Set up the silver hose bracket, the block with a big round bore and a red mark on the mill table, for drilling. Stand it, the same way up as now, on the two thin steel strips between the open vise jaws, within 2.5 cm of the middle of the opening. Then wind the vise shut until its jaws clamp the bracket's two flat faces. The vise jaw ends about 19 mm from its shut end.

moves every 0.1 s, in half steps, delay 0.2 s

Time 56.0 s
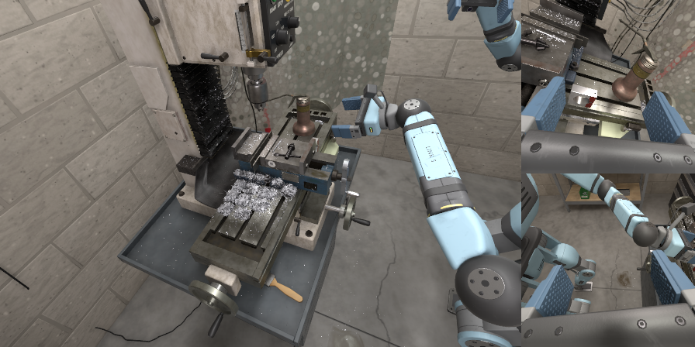C544 R618561433471539413404490528094e698617488 L539615418415529544542485590094e573614299

L506522494483496498500e494490510
L504512498490498499500e497494506
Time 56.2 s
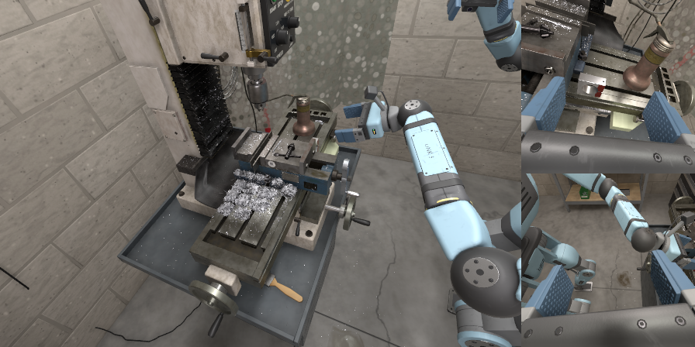C544 R618561433471539413404490527094e698616488 L540618418414533540539492592094e572613300

L502504499
hold
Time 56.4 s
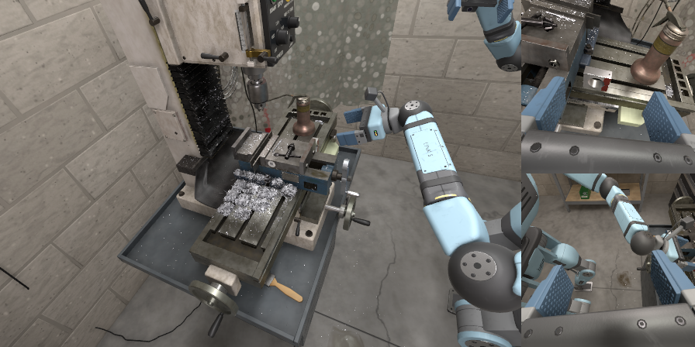C544 R618561433471539413404490528094e698616488 L541621417414537535538499593094e572611302

L500500500
hold
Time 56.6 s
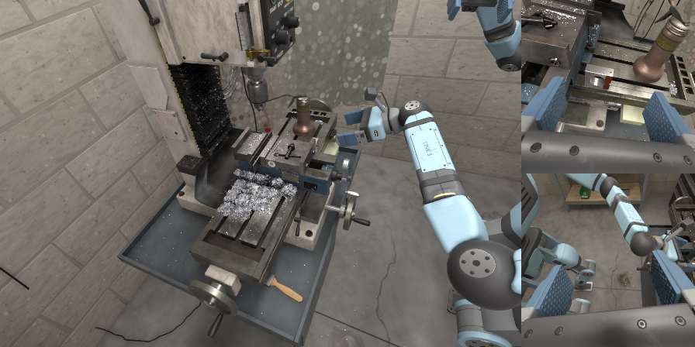C544 R618561433471539413404490528094e698616488 L541622417414537535538500593094e571611302

L498500501500500500482
L493504504
L485510506500502500500
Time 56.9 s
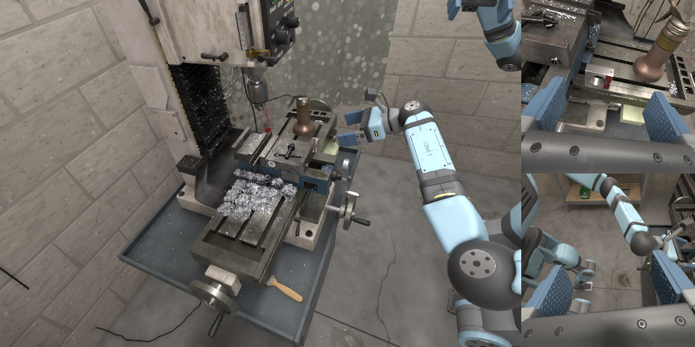C544 R618561433471539413404490528094e698616488 L541622417414537535538500593094e572611302

L472522511500504500500
L456534515500506500500
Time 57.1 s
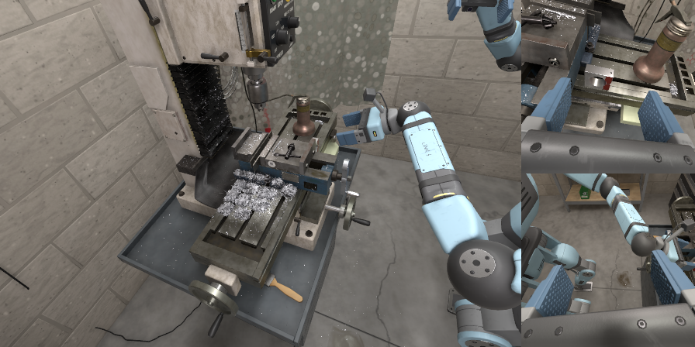C544 R618561433471539413404490527094e698616488 L539623418414537535538500592076e571611302

L450538516500506500500
L451538515500504500500
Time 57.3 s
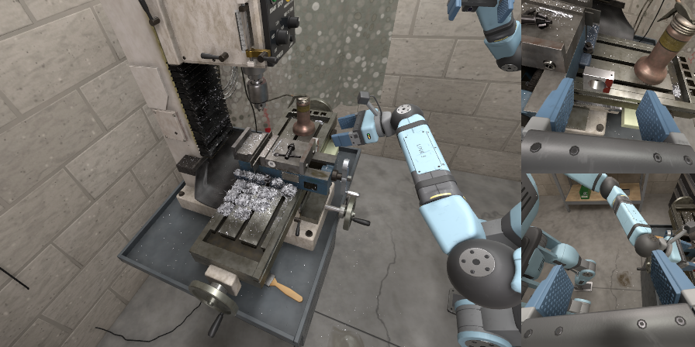C544 R618561433471539413404490528094e698616488 L534627420415537537540500592076e571611302

L463528511
L478518505
